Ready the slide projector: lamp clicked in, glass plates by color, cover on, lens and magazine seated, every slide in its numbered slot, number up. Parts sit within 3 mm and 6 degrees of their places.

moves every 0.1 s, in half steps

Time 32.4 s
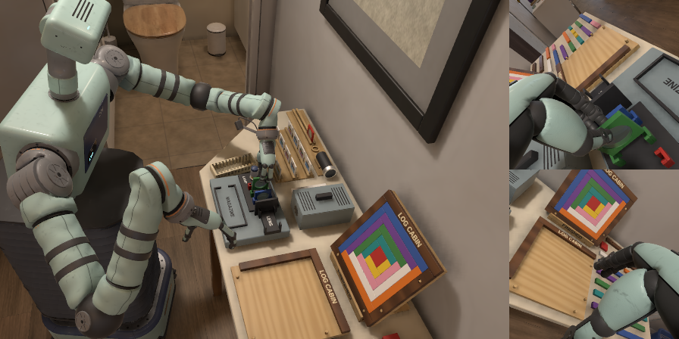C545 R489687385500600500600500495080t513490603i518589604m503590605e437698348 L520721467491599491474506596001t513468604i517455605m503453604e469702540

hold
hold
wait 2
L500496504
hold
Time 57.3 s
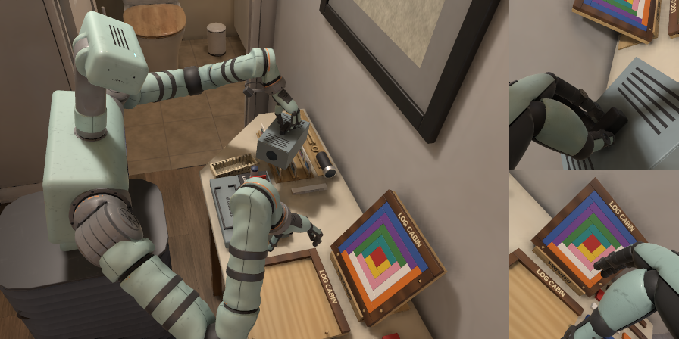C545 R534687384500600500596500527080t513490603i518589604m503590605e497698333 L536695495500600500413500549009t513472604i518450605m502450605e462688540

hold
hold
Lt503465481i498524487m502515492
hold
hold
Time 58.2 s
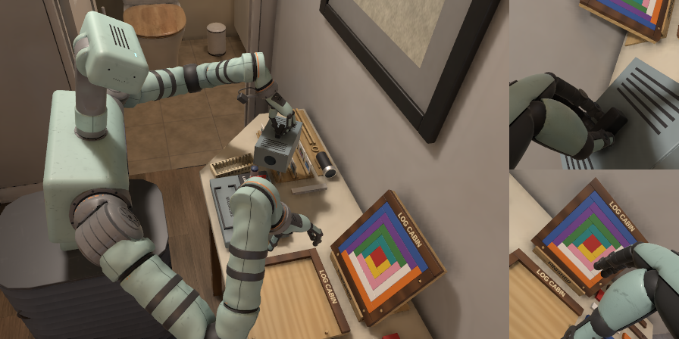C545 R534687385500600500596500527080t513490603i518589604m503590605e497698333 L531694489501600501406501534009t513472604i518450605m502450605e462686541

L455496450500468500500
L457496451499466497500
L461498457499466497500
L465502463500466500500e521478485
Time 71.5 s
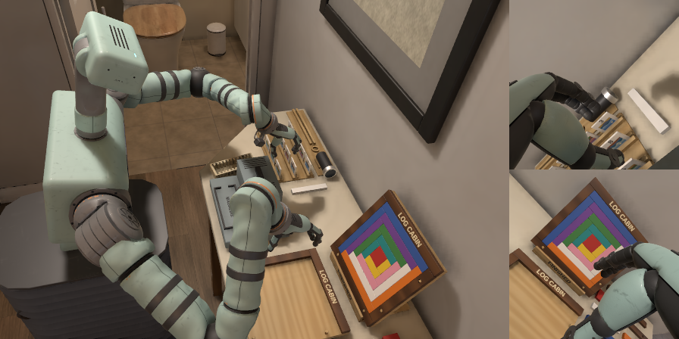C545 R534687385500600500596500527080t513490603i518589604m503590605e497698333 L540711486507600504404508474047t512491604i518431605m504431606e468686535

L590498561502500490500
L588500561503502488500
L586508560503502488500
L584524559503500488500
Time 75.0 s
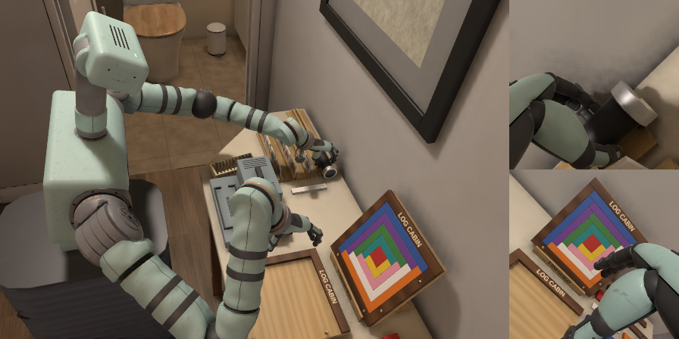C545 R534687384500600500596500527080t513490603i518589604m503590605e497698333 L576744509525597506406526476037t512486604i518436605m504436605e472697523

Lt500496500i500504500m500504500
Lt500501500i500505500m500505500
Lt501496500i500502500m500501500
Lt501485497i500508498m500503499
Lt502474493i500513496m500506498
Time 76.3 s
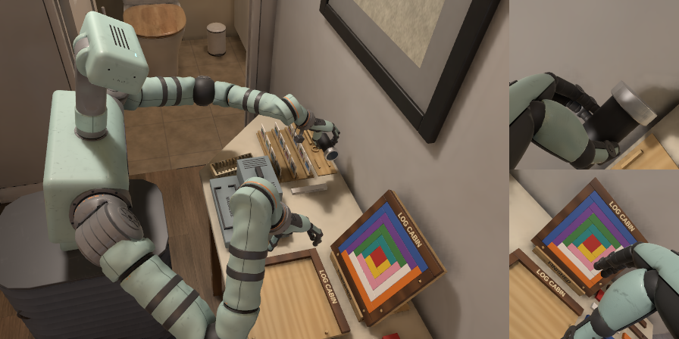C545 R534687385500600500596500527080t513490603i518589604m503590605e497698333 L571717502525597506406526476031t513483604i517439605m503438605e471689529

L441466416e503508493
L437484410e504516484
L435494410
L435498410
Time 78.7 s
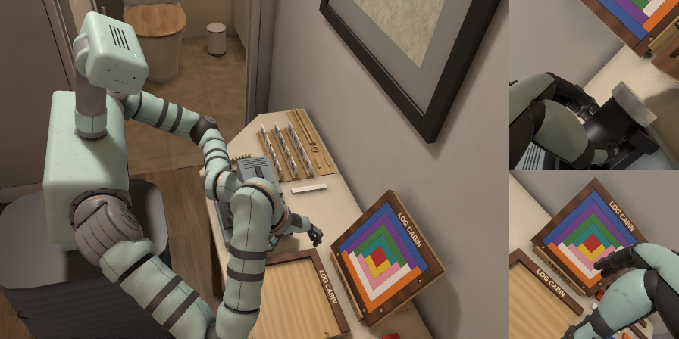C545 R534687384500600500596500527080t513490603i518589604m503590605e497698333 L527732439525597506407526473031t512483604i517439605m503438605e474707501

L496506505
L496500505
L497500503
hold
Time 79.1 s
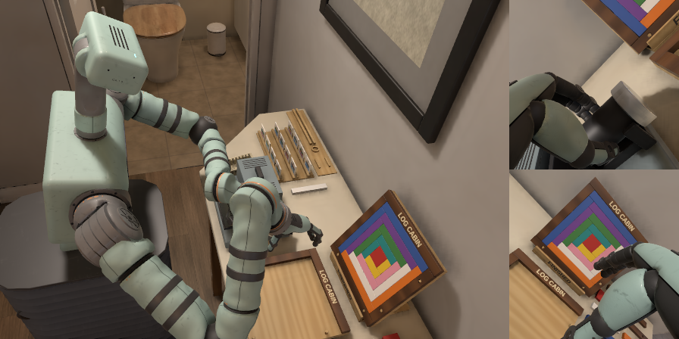C545 R534687384500600500596500527080t513490603i518589604m503590605e497698333 L526733440525597506407526473031t512483604i517439605m503438605e473708502

hold
L499498502t502480495i500513497m500508498
Lt501493499i500505499m500503499
Lt500501500i500499500m500499500
L497496501t500501500
Lt500501500i500498500m500498500
Lt500502500i500498500m500497500
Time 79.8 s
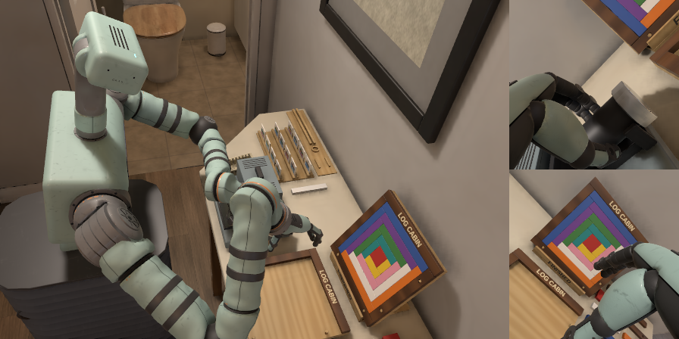C545 R534687384500600500596500527080t513490603i518589604m503590605e497698333 L527733440525597506407526473036t512486604i517437605m503437605e473708502

Lt500506500i500494500m500494500
L497494501t501507500i500493500m500494500
L497480501t501504500i500496500m500496500
L497466501m500499500
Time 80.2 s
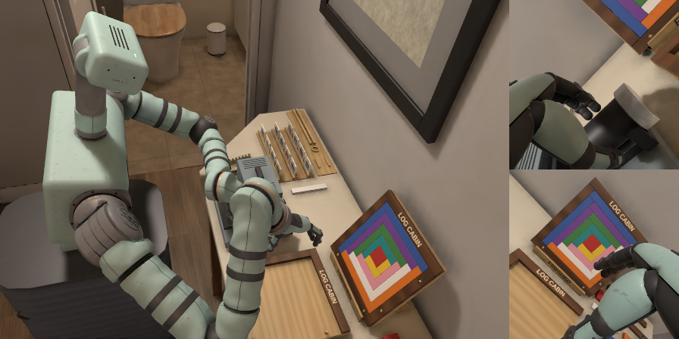C545 R534687384500600500596500527080t513490603i518589604m503590605e497698333 L527731440525597506407526473047t512491604i517431605m503431605e474708502

L497458501
L497458501e508486497
L497472501
hold
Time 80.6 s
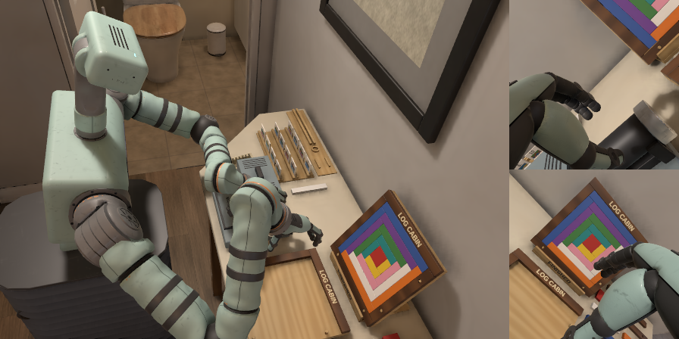C545 R534687384500600500596500527080t513490603i518589604m503590605e497698333 L527724440525597506407526473047t513491604i517431605m503431605e475706501

hold
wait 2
E500502
E502519
E506548
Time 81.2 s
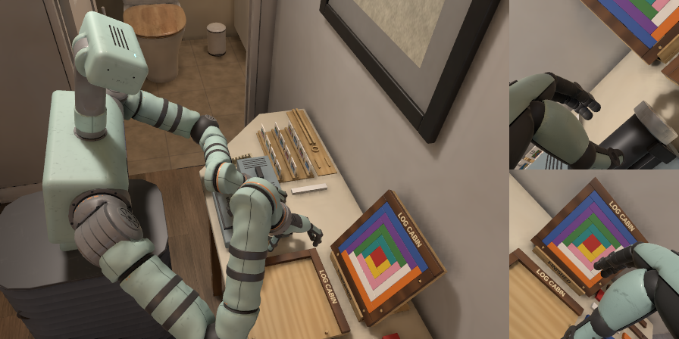C545 R534687384500600500596500527080t513490603i518589604m503590605e497698333 L527724440525597506407526473047t513491604i517431605m503431605e475706501

E510578
E513595
E512590
E509565
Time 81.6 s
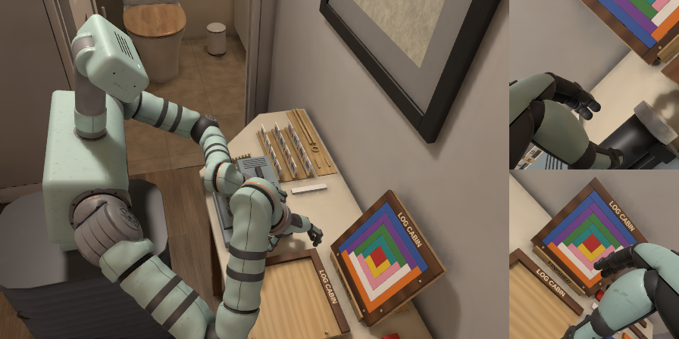C545 R534687384500600500596500527080t513490603i518589604m503590605e497698333 L527724440525597506407526473047t513491604i517431605m503431605e475706501

hold
hold
hold
hold
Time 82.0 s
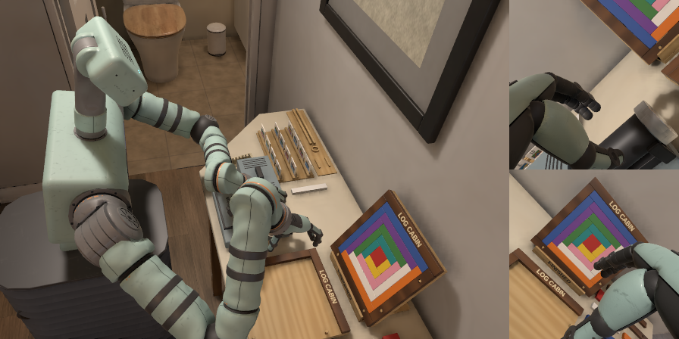C545 R534687384500600500596500527080t513490603i518589604m503590605e497698333 L527724440525597506407526473047t513491604i517431605m503431605e475706501

hold
hold
R498496514494496493500t500501500i500499500m500499500 L495464506499502502500
R497496530488490483500t500506501i500494501m500493500 L494430517
R496494540484488477500t500507501i500493501m500499500 L488424543500504504500e502486523
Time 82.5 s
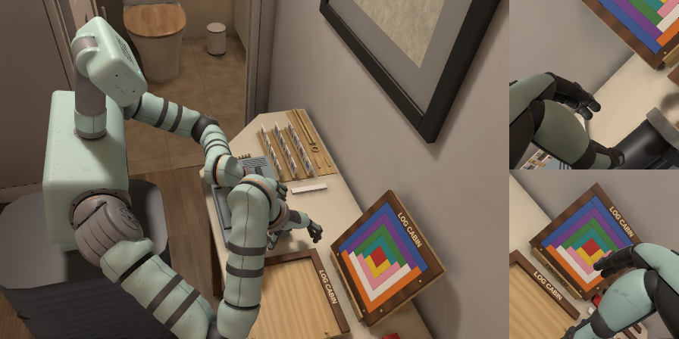C545 R534687387506600496595496530080t513491604i518587605m503588605e498698334 L526717441524597505407525474047t513491604i517431605m503431605e475705501

R496494547482486474500t500515503i500490502m500493500 L481432568500506504500e495488548
R496496551482484474500t500503500i500498500m500498500 L475454590500506504500e482496571
R497496549482482474500t500502500i500497500m500495500 L474480603499506506500
R499496548481484471500t500499500i500501500m500499500 L472492606501506507500
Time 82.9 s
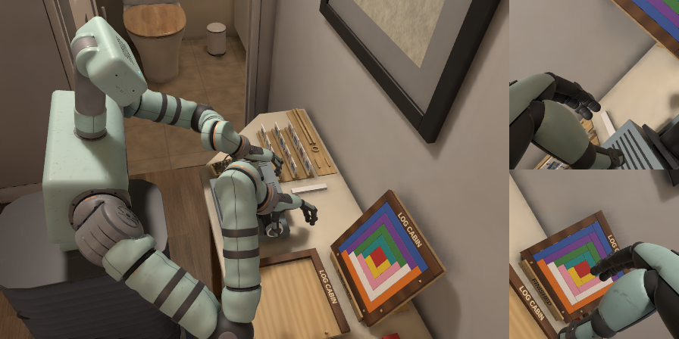C545 R535686397526595484589483542069t513500605i518580606m503583605e502697340 L522708459521598503405521478047t513491604i517431605m503431605e471704516

R497496547481484471500t501520500i500487501m500492500 L471496608501506507500
R497498547480484473500t500500499i500499500m500498500 L471498608499504506500
R497498549482484474500t500508500i500495500m500496500e513502528 L472498606500504504500
R497498547482484474500t499490499i500506499m500501500e511504527 L472498606502504505500
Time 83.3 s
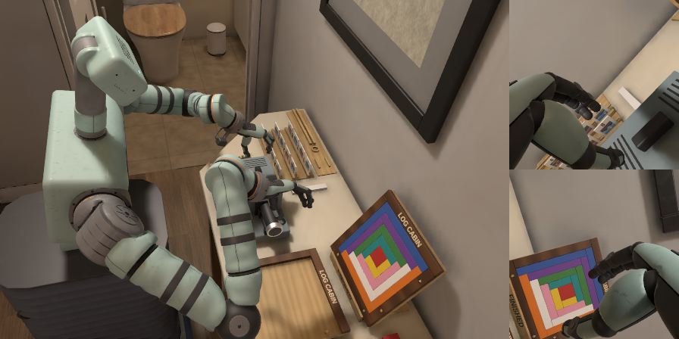C545 R536686407548584474578472556058t513506605i518575606m503579605e506697346 L516707482517599502403517482047t513491604i517431605m503431605e457705535

R496498547481482471500e509510528 L473496604502504505500
R497498545481482471500t500493499e504514529 L473496604500504504500
R498498546482484474500 L473498604499504506500e413502549
R498498546482484474500 L473498604499506506500e415500539
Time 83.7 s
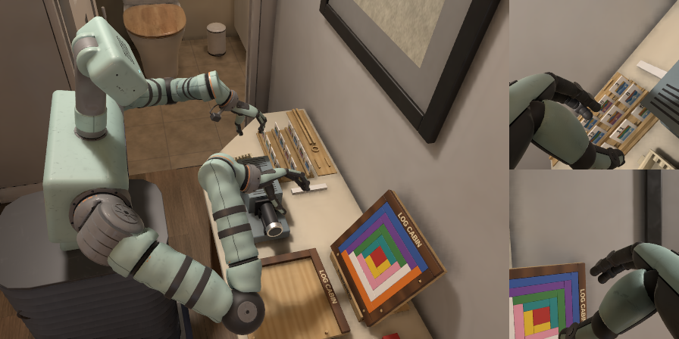C545 R536686417568567470564467570066t513500605i518579606m503579605e507698352 L510707506513599501402513486047t513491604i517431605m503431605e438704549

R498500546480484473500 L473498604502506505500e418498532
R499500544480484473500 L474498603502504505500e427498523
R499500544482484474500 L474498603500504504500e433500515
R499500544482482474500 L474498603500504504500e441500512
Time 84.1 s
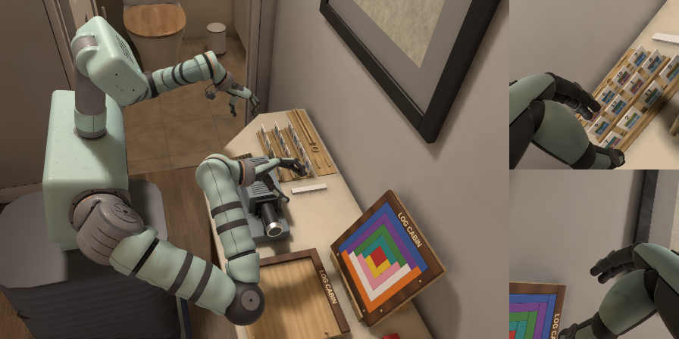C545 R537685428583547470548467581067t513499604i518579606m503579605e508701357 L505707529509600500401509490047t513491604i517431605m503431605e421704555

R498500541481482471500 L473496604502504505500e452498508
R500500542481484471500 L474496603502504505500e463498504
R500500542482484474500 L474496603502504505500e471496504
R501500540482484474500 L474498603502504505500e480494504
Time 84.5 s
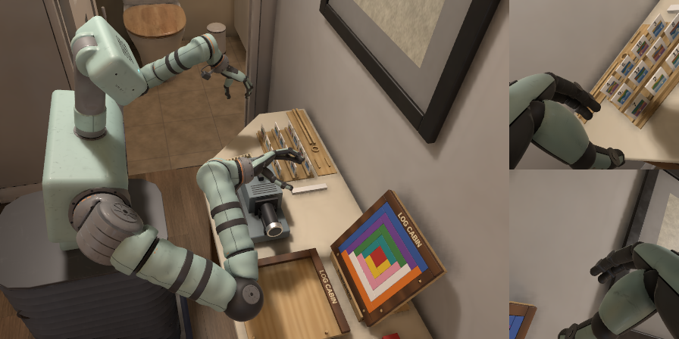C545 R538685438594524476530472591067t513499604i518579606m503579605e507703360 L499707552506600500400506493047t513491604i517431605m503431605e411703556

R501500540480482473500 L474498603502506505500e489492504
R501500540480482473500 L474498603502506505500e497490505
R501500540482484474500 L474498598502504505500e506486507
R503500541482484472500 L478500585502504505500e511486505
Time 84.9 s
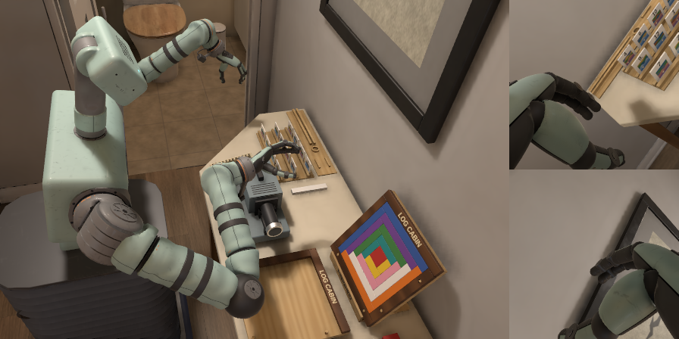C545 R539685448599501486514482597067t513499604i518579606m503579605e508703362 L493708575502600499400502498047t513491604i517431605m503431605e409701558

R504498539481482471500 L484502567502504505500e514488504
R502498538480482473500 L490502535
R504498539482484474500 L497498507
R504500539482484474500
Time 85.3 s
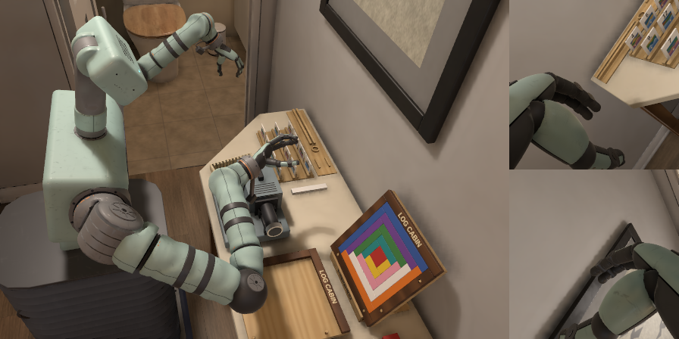C545 R540685458598478500499495600067t513499604i518579606m503579605e509701363 L491708585500600500400500500047t513491604i517431605m503431605e410699558

R502498538482484474500
R503498535482486476500
R502498528485488480500
R500498513490492489500
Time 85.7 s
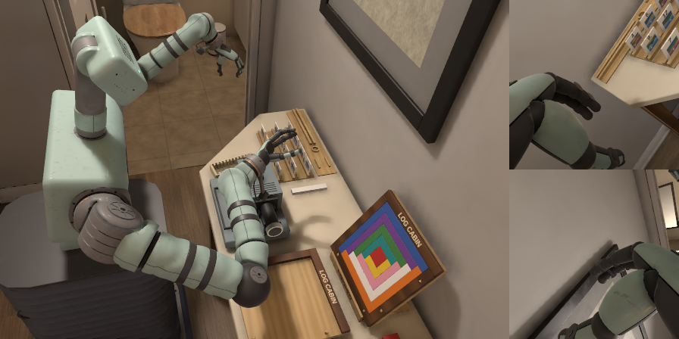C545 R540685466592463512490508599067t513499604i518579606m503579605e511698365 L491708585500600500400500499047t513491604i517431605m503431605e410699558

R499498502 L499496497
hold
hold
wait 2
R498492495 L500496496
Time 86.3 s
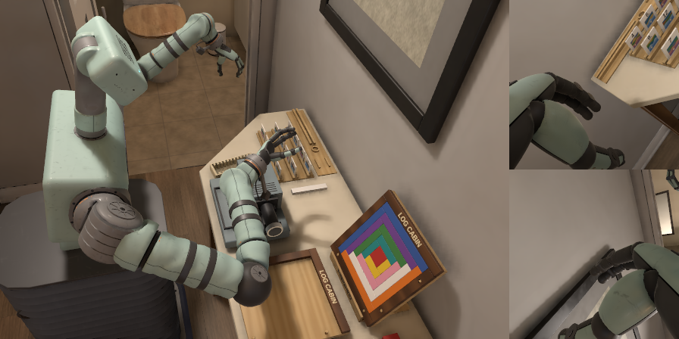C545 R540685467591461516488511599067t513499604i518579606m503579605e511697365 L491708585500600500400500499047t513491604i517431605m503431605e410699558

hold
hold
hold
R496496498501500498500
R491488505496496489500
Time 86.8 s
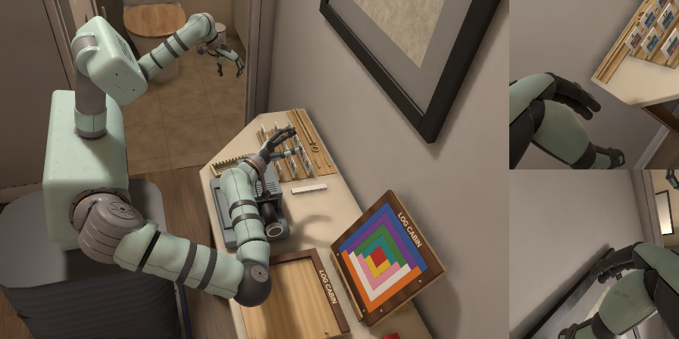C545 R540684467590460516488511599067t513499604i518579606m503579605e511697365 L491708585500600500400500499047t513491604i517431605m503431605e411699558

R476474518487492472500
R459458531476488447500e506490512
R435444544466484422500e505494513
R411440553460480397500e506490516
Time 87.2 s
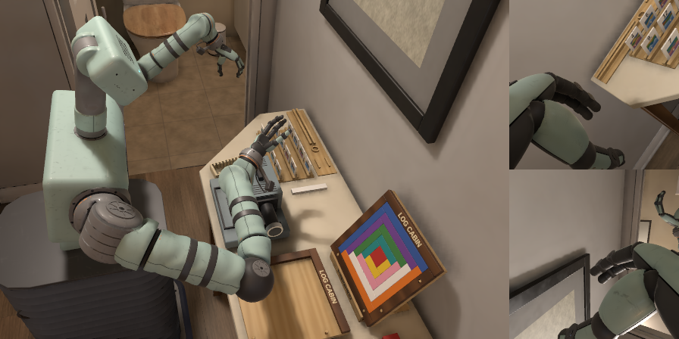C545 R531675475568434532488533594067t513499604i518579606m503579605e512695367 L491709585500600500400500499047t513491604i517431605m503431605e411699558

R385446556458480374500e507486519
R362462554461480353500e508484521
R344490545465478335500e509482524
R341524533473476323500e508482526
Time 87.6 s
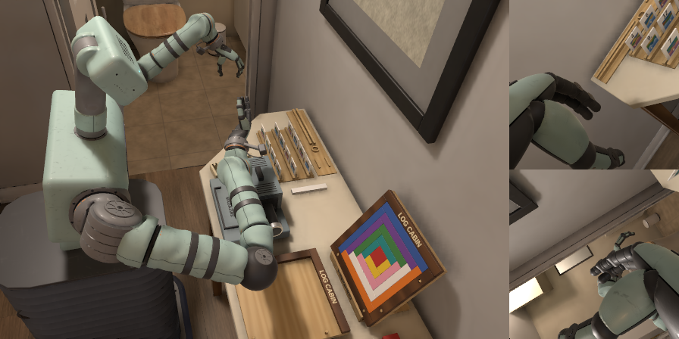C545 R499668488476423559527554580067t513499604i518579606m503579605e514690371 L491709585500600500400500499047t513491604i517431605m503431605e411699558

R354558519482472314500e507482528
R381588503491466314500e502484528
R416610491496460317500e502490528
R455614479497454328500e502490528
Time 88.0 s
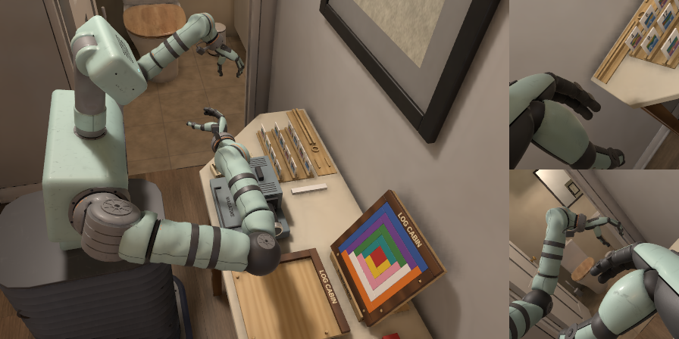C545 R473686490414505551551507586067t513499604i518579606m503579605e516686377 L491708585500600500400500499047t513491604i517431605m503431605e411699558

R495604473498452346500e504484524
R524586474497452366500e502480523
R538566476493456388500e501482521
R538544480493464412500e502484519
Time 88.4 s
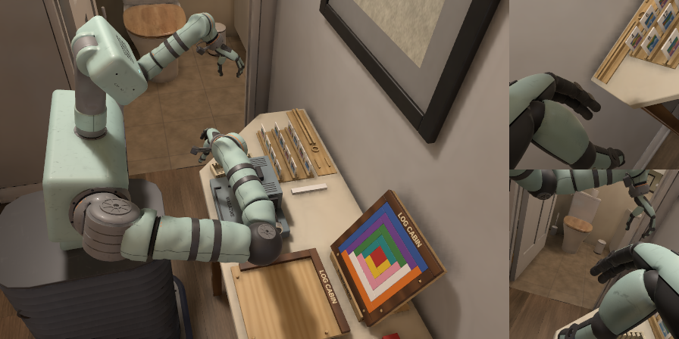C545 R475710484456586525503474596067t513499604i518579606m503579605e516683381 L491708585500600500400500499047t513491604i517431605m503431605e411699558

R532526484494474438500e502488514
R520510490497486465500e501492507
R509500495498494486500e500496504
hold
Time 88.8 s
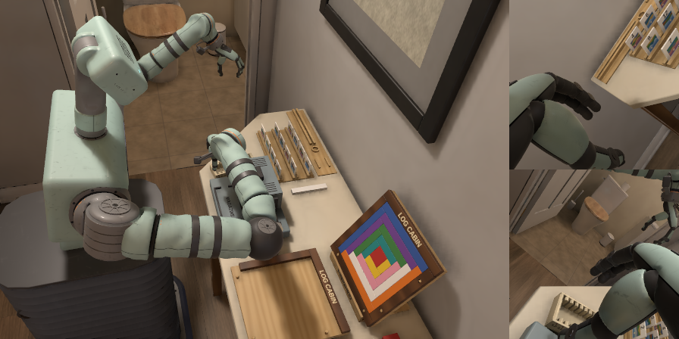C545 R483716482490598517477481596067t513499604i518579606m503579605e516681383 L491708585500600500400500499047t513491604i517431605m503431605e411699558

hold
R503498526496498498500
R510502553494492495500
R513522570488488492500
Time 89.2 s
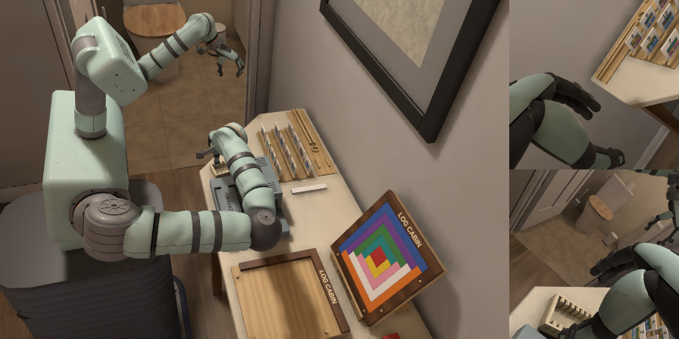C545 R484716487491599514474484595067t513499604i518579606m503579605e516679390 L491708584500600500400500499047t513491604i517431605m503431605e411699558

R513548570486484491500
R509570551487484490500
R505584527488484488500
R500584509491486491500
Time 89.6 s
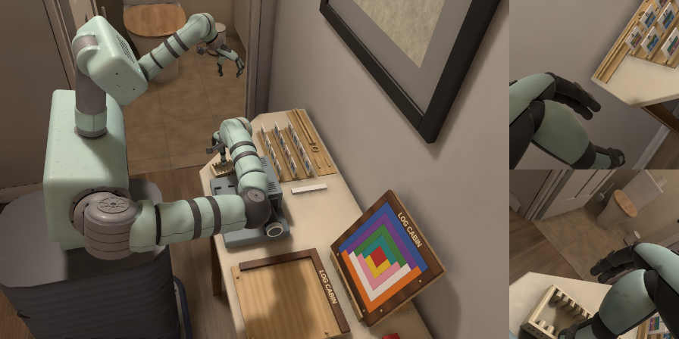C545 R487731499497600502462497592067t513499604i518579606m503579605e510684405 L491709585500600500400500499047t513491604i517431605m503431605e411699558

R497570501493490492500
R496538498
R499510497
hold
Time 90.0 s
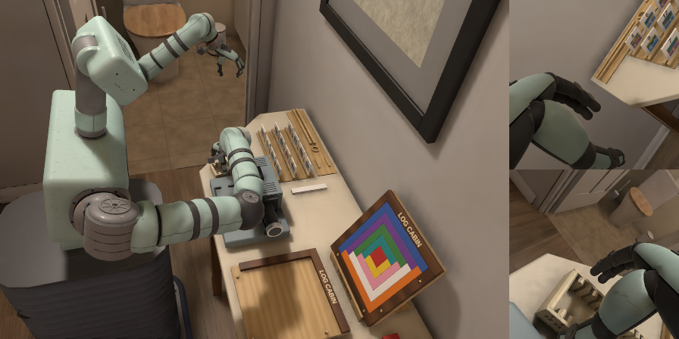C545 R487741499501600498457502591067t513499604i518579606m503579605e507689408 L491708585500600500400500499047t513491604i517431605m503431605e410699558

hold
R497508496
R497518496
R499516497
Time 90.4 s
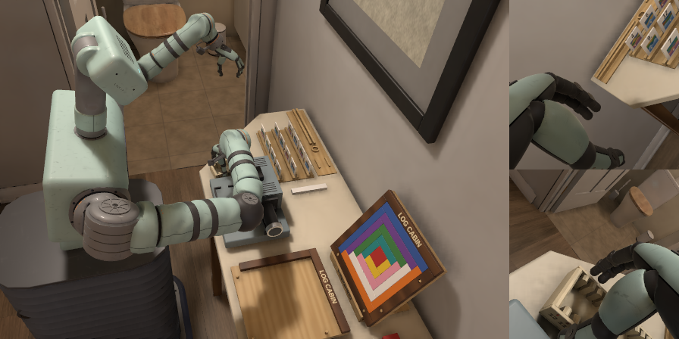C545 R487743499500600498458502591067t513499604i518579606m503579605e507690408 L491708585500600500400500499047t513491604i517431605m503431605e411699558

R498508499
hold
hold
hold
R499498497t500506500i500496500m500495500
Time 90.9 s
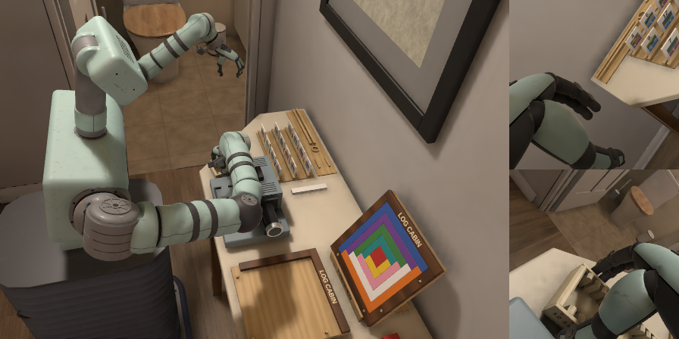C545 R487745499501600499458502591067t513499604i518579606m503579605e506691408 L491708585500600500400500499047t513491604i517431605m503431605e411699558

hold
Rt500506500m500495500
Rt500506500i500496500m500495500
Rt500506500i500496500m500495500
Rt499500500m500500499
